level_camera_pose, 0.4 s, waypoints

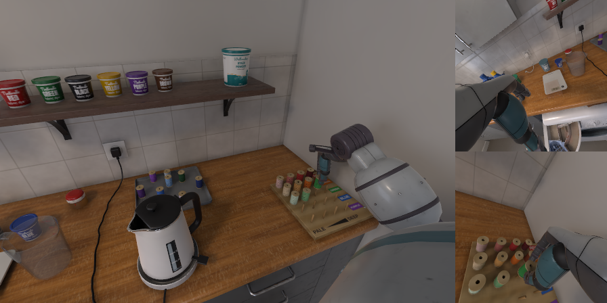R 362 515 652, 0 100 0, 25 0 97, 11, tips 21 36 153, 23 79 155, 9 55 79. L -604 305 -72, 0 100 0, 64 0 -77, 119, tips 21 14 152, 30 -130 154, 6 -130 154. Base. Head -39 32. Camera 631, 0 52 85, 100 0 0
R591629413500600500525500597011t500500500i500500500m500500500 L349576232500600500564500423119t500500500i500500500m500500500 B500500500 E500500

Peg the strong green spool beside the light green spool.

R591631413500600500525500597000t501509498i501489497
